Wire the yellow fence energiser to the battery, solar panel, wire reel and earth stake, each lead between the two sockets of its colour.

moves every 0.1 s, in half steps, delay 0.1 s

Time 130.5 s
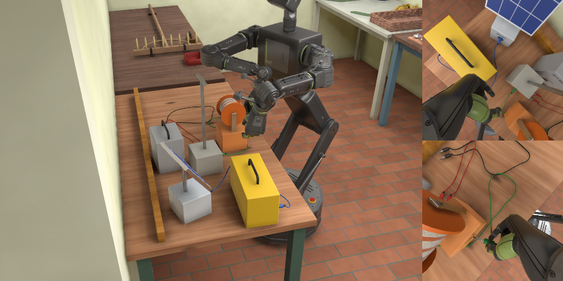C532 R542740684496568427455564562001t516535624i516558626m507545563r490543556l478542551e497681741 L527707602476560576511424564016t516475625i515432625m506456575r490460566l479461560e606663626

B523550500
B524554500
B525557500
B526558500
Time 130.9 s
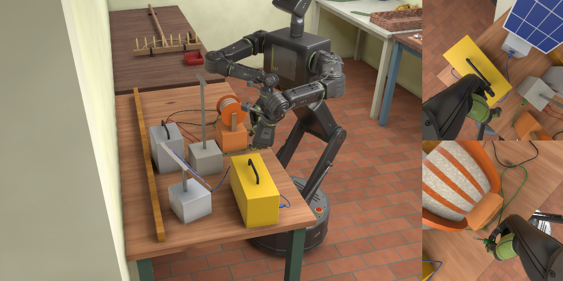C532 R547740660496568427455564562001t516535624i516558626m507545563r490543556l478542551e502681718 L532707579475560576512424564016t516475625i515432625m506456575r490460566l479461560e611663603

B526559500
B526559500
B527559500
B526557500
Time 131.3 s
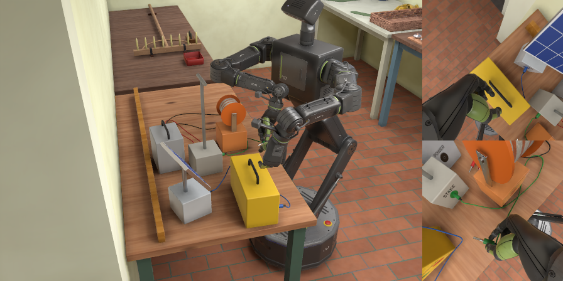C532 R554740633496568427455564562001t516535624i516558626m507545563r490543556l478542551e508681690 L538707551476560576512424563016t516475625i515432625m506456575r490460566l479461560e617663575

B525555500
B523552500
B521548501
Rt502509497 B519543501
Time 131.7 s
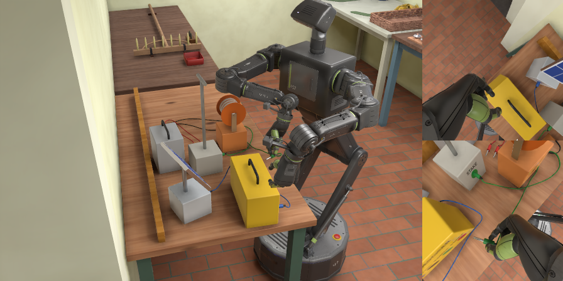C532 R559740606496568427455564562001t516535624i516558626m507545563r490543556l478542551e514681664 L544707525476560576512424563016t516475625i515432625m506456575r490460566l479461560e622663549

B517538500
B515533499
B512527500
B509520500
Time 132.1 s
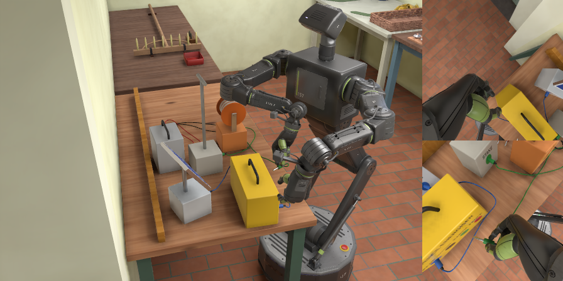C532 R563740588496568427455564562001t516535624i516558626m507545563r490543556l478542551e518681646 L548707506475560576512424563016t516475625i515432625m506456575r490460566l479461560e627663531

B506513500
B503506500
hold
hold
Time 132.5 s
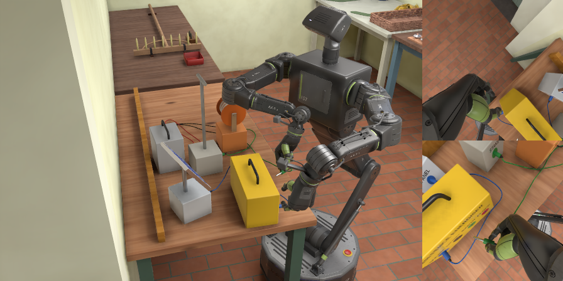C532 R565740581496568427455564562001t517535624i516558626m507545563r490543556l478542551e519681639 L550707499475560576512423563016t516475625i515432625m506456575r490460566l479461560e628662524

hold
hold
hold
hold
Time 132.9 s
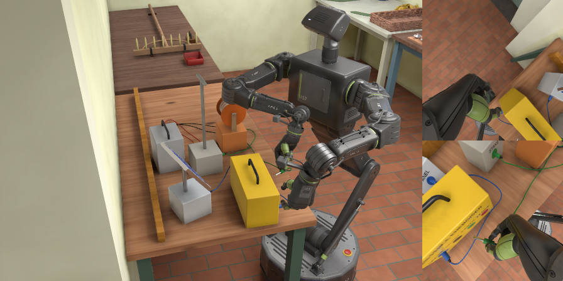C532 R564740582496568426455564562001t517535624i516558626m507545563r490543556l478542551e519681639 L549707500475560576512424564016t516475625i515432625m506456575r490460566l479461560e628663524

hold
hold
hold
hold
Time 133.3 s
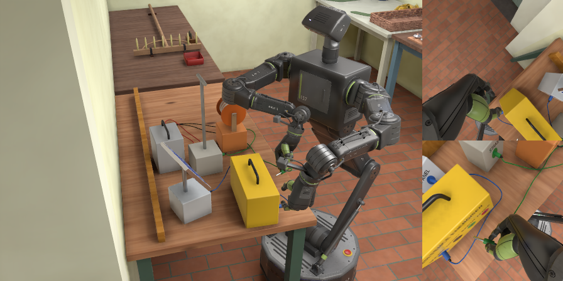C532 R565740581496568427455564562001t517535624i516558626m507545563r490543556l478542551e519681639 L549707500475560576512424563016t516475625i515432625m506456575r490460566l479461560e628663524

R503504499500510500500 L489502519496506498500
R504512495500520500500 L474508536493512497500
R507518494500528500500e523538480 L457512557490518493500
R505518494500532500500e526558483 L446516572486522491500
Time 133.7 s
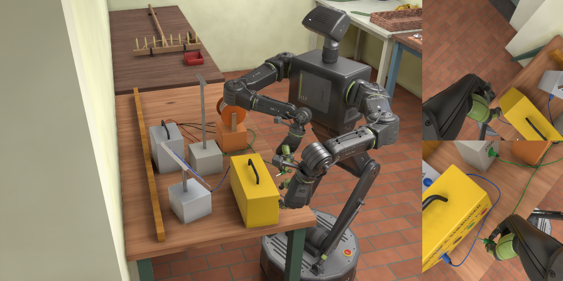C532 R565742581490568427459564565001t517535624i516558626m507545563r490543556l478542551e521683637 L547708503480562576513425565016t516475625i515432625m506456575r490460566l479461560e626663525

R505518494499532497500e526560488 L439520582483524490500
R505520494499532497500e527556489 L437522585483526490500
R504522491498534499500e528544487 L437522585480526491500
R500524491500532500500e526530488 L438526584480526491500
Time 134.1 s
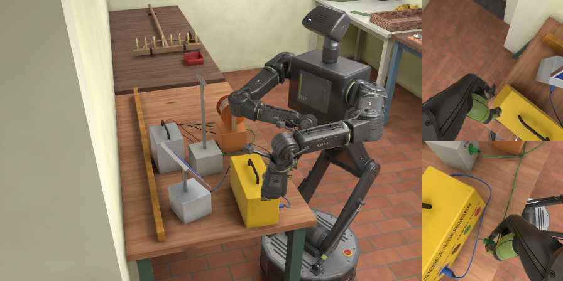C532 R565747579474568432477564573001t517535624i516558626m507545563r490543556l478542551e526695634 L535713519498571570520431570016t516475625i515432625m506456575r490460566l479461560e614661529

R488522492500522500500 L441528583480526491500
R478520494498510499500 L443534583478526490500
R483510499 L444538584478526490500
L447538583478526490500e424508568
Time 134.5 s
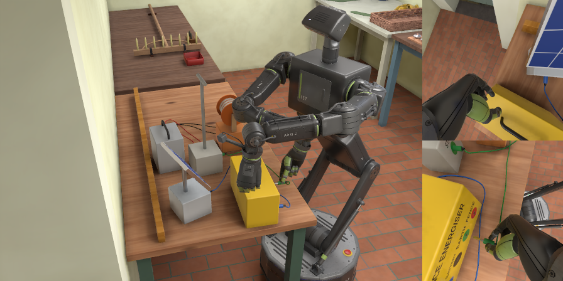C532 R562752577463568437490564576001t517535624i516558626m507545563r490543556l478542551e529700633 L522720536517580557530441575016t516475625i515432625m506456575r490460566l479461560e598661538

R501498503 L450540582476524491500
L453540580476522491500
L462542575477522492500
L473538567480520495500e455534558
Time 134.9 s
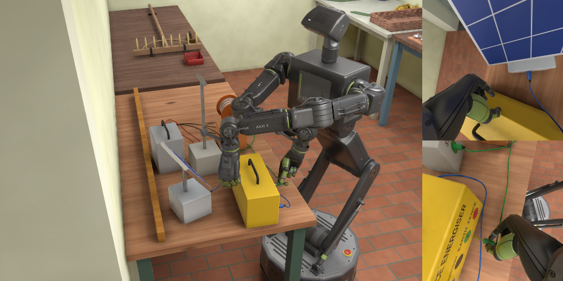C532 R561752577463568437490565576001t517535624i516558626m507545563r490543556l478542551e529700634 L511730553533587538540451578016t516475625i515432625m506456575r490460566l479461560e582664554

L498530546486512496500e486530520
L518520522e508518488
L520508505e513506482
Le503504495
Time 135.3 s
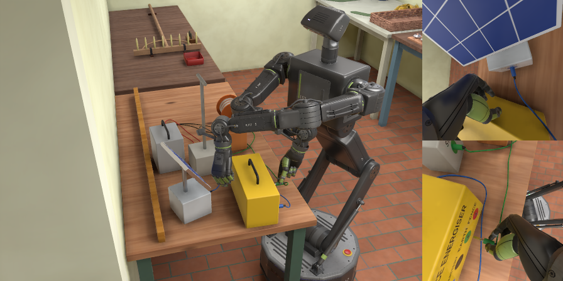C532 R561752577463568437490565576001t517535624i516558626m507545563r490543556l478542551e529700634 L509737563539588525546458578016t516475625i515432625m506456575r490460566l479461560e578669559

hold
hold
R490496498
R479494492501502503500
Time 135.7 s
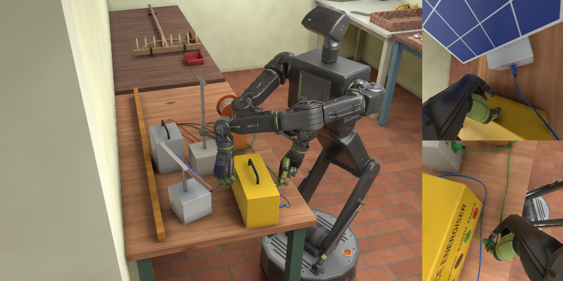C532 R561752577463568437490565576001t517535624i516558626m507545563r490543556l478542551e529700634 L510737563539588525546457578016t516475625i515432625m506456575r490460566l479461560e579669558

R477496493
R481498498500500500500
R491498500
hold
